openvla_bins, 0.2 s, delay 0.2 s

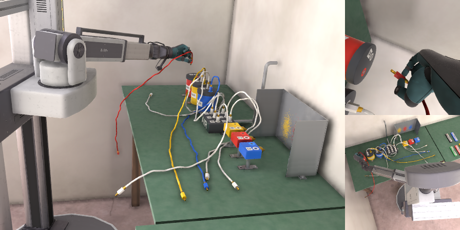R 110 -295 2081, 93 36 -3, 22 -50 84, 0, tips 19 36 105, 19 56 103, 7 33 70, -8 29 65, -17 31 57. Base. Camera 1518, 5 -92 -38

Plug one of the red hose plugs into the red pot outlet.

136 143 134 122 122 124 0 128 128 127 128 128 128 128 128 128 128 128 128 128 128 128 128 128 128
